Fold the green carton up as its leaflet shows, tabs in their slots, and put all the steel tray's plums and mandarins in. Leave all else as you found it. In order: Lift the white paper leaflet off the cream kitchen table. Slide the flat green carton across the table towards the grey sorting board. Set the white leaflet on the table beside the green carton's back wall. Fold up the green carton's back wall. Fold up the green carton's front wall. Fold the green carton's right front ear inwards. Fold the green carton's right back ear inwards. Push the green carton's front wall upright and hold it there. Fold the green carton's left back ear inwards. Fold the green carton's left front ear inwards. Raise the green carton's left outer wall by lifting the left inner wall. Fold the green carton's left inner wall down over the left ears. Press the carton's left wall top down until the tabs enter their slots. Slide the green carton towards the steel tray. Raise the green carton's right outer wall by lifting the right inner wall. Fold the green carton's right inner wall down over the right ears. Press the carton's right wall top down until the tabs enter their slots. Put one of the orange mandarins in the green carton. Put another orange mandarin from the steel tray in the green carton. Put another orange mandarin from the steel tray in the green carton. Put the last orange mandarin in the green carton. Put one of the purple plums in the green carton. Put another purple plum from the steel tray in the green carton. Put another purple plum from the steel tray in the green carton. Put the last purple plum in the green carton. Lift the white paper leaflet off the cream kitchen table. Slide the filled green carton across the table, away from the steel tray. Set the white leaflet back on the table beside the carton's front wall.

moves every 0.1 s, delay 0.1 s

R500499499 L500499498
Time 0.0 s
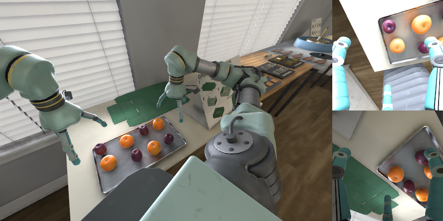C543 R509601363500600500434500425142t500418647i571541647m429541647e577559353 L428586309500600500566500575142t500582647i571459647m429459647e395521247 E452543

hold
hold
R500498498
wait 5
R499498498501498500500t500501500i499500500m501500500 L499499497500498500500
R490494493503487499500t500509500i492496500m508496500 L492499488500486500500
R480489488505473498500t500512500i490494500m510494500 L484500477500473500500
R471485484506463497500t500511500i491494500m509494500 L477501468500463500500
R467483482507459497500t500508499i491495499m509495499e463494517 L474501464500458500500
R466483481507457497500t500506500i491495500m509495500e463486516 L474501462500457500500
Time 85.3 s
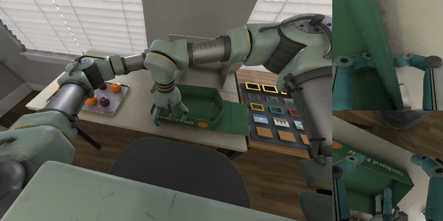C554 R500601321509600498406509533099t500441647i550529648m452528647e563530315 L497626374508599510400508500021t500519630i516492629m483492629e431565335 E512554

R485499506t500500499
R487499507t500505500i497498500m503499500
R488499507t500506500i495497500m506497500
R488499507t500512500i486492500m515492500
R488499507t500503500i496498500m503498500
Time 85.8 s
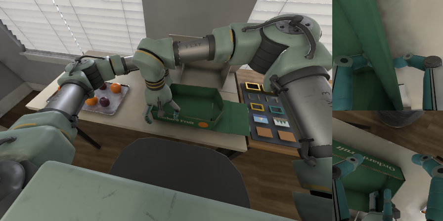C554 R494601324509600498407509535097t500443647i549528647m452528647e556530316 L497626374508599510400508500021t500519630i516492629m483493629e431565335 E512554

R489499507t500501500
R492499505t500496500i501500500m499501500
Rt500499500i502501500m498501500 Li488511490m505504498
Rt500501500
Rm498501500
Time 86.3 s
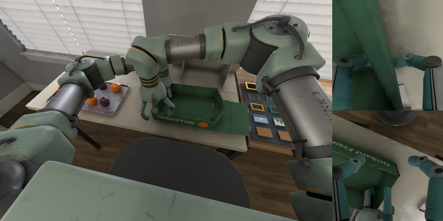C554 R490601326509600498407509535090t500445647i545526647m455526647e553531316 L497626374508599510400508500020t500518630i516492629m483493629e431565335 E512554

hold
hold
hold
hold
R502498498
hold
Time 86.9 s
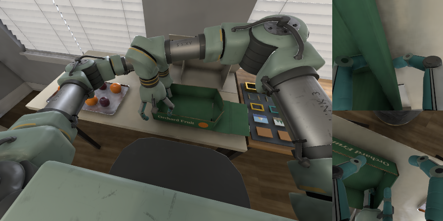C554 R490601326509600498407509534091t500446647i546526647m454527647e553531316 L497626374508599510400508501020t500518629i516492629m483493629e431565335 E512554

R502498498
hold
R501499498
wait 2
R499507501500504500500t500503500i497498500m503498500
R497514502500506500500t500509500i489494499m511494499
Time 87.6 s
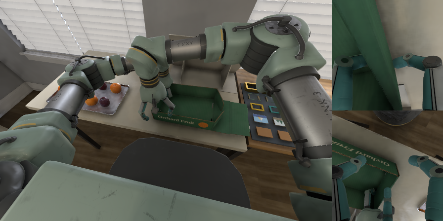C554 R490602326509600498407509535090t500447647i545526647m454526647e553531316 L497626374508599510400508500020t500518629i516492629m483493629e431565335 E512554

R497517502500506500500t500504500i495497500m505497500
R499515500t500498500i502501500m498501500
R501511498
R502509497t500497500
R502508497 L500498499
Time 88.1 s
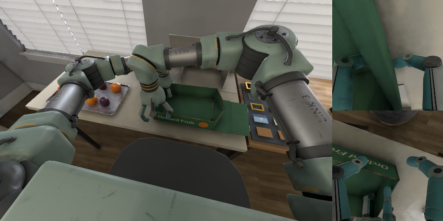C554 R489607326509600498409509540086t500448647i543525647m456525647e552535316 L497626374508599510400508500020t500518629i516492629m483493629e431565335 E512554

R502507497 L499498499
R501505497 Li488511489m505503498
hold
L500498499
hold
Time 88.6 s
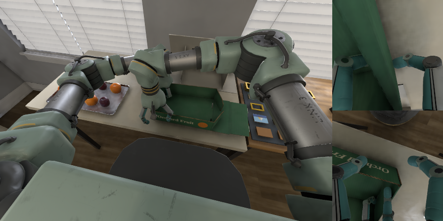C554 R490610326509600498409509540087t500448647i544526647m455526647e552537317 L497626374508599510400508500020t500518629i516492629m483493629e431565335 E512554

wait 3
L500497498
L499497497
hold
L500497498
hold
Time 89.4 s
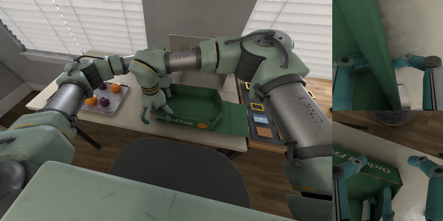C554 R490610326509600498409509540087t500448647i544526647m455526647e552537317 L497625374508599510400508500020t500518629i516492629m483493629e430565335 E512554

L501498499
hold
R501496499
R501490499
R501482499
R501477498
R501478498
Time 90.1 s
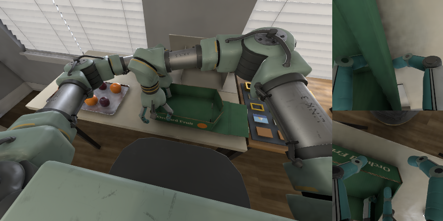C554 R490608326509600498409509540087t500448647i544526647m455526647e553536316 L497625374508599510400508500020t500518629i516492629m483493629e430565335 E512554

R501484499
hold
hold
hold
hold
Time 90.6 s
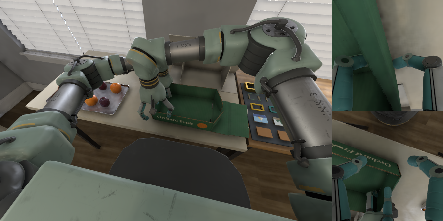C554 R490602326509600498409509540087t500448647i544526647m455526647e553532316 L497625374508599510400508500020t500518629i516492629m483493629e430565335 E512554

R496506499
R493512499
R494516498500500501500
R497515498
R500512497 L500498499
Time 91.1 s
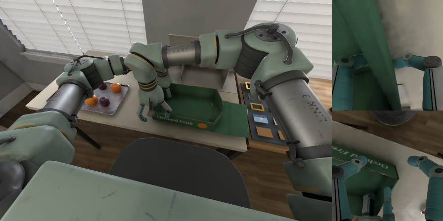C554 R488607326508600497409509540087t500448647i544526647m455526647e551535316 L497625374508599510400508500020t500518629i516493629m483493629e430565335 E512554

R502510496 L499498499
R502507496
hold
hold
hold
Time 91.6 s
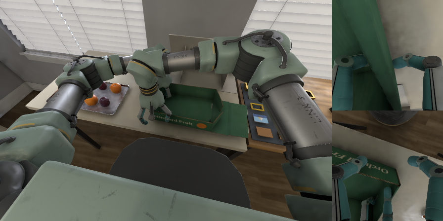C554 R488610325508600498409508540087t500448647i544526647m455526647e552537317 L496625374508599510400508501020t500518629i516493629m483493629e430565335 E512554

hold
R501490499
R502482499
R505476500500497500500 L501500498499498502500
R508477500500494500500 L501502498498497505500
R507484500 L502503498498496506500
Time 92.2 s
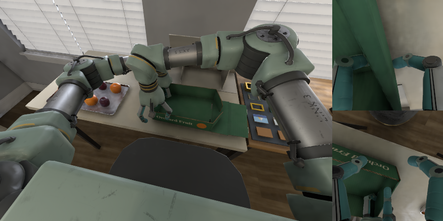C554 R489604325508600498408508538087t500448647i544526647m455526647e553533316 L496626374506599509400506499019t500518629i516493629m483493629e431565335 E512554

L502504498497496507500
R502496499 L501504497497496507500
L501504497497496507500
hold
hold
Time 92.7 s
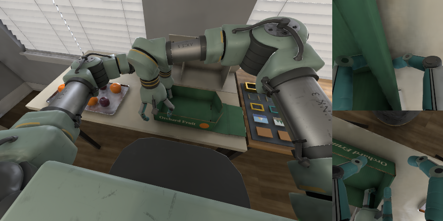C554 R490602326508600498407508535087t500448647i544526647m455526647e554531316 L496628373497600506400497494019t500518629i516493629m483493629e436564336 E512554

hold
hold
R501507498500499500500
R502514498
R503517497
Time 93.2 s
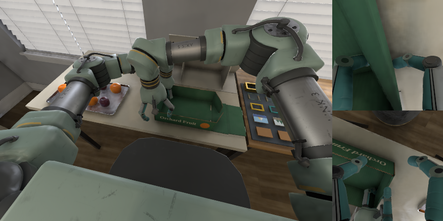C554 R490603326508600498407508535087t500448647i544526647m455526647e554532316 L496628373495600505400496493019t500518629i516493629m483493629e437563336 E512554

R503515496500499500500
R503513496
R504515495m500501501 L500498499
R504514496498500499500
Lt501485493i484512487m510507496
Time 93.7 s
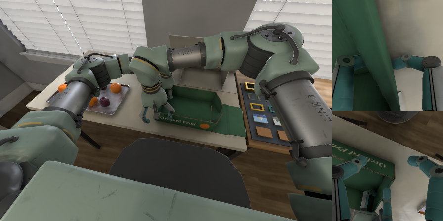C553 R490606326507600501406506534088t500448647i544526647m454525644e554534317 L496629373495600505400496493017t500516628i515495629m483492630e437564337 E512554

Rm502502503 Lt501486493
Rm502502504 Lt501487493i484510486m511508494
Rm502503504 Lt501487493i483510485m511509493
Lt501488492i483510484m512509492
Rm503503505 Lt501488492
R503512496 Lt501491495i486509487m511509493
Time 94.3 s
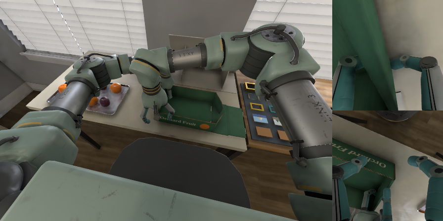C553 R491607326507600503406505534088t500448647i544526647m454525645e555534317 L496628373495600505400496493015t500513629i513495631m483492632e437564337 E512554

R503515496m503504505 Lt501493496i489508489m509508494
R504518495m503504504 Lt501494497i490507491m507507495
R504519495 Lt501495498i491506492m506506496
Rm503505504 Lt501496498i492505492
Rm504505503 Lt501494497m505505497
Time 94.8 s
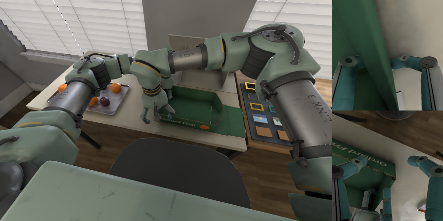C553 R491607326506600505406504534088t500448647i544526647m454525646e555535317 L496629374495600505400496493015t500513630i514495633m484492631e437564337 E512554

Lt501495497
Lt501495498m504505498
Rm504506503 Li492504491
hold
Lt501496498
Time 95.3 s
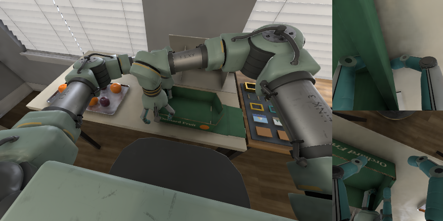C553 R491607326506600506406504535088t500448647i544526647m454525646e555535317 L496629374495600505400496493015t500513630i514495633m484493632e437564337 E512554

Rm505506504
R503509495 Lt500498499i495503495m502502498
R502492494m505506503 Lt500499500i499501499m501500500
R503475493 L501494499t500501500i501499500m499499500
R507459492 L504485498t500503500i502499500m498499500
R518451491t500507500i494497500m500498499 L506473496t500504500i503498500m496498500
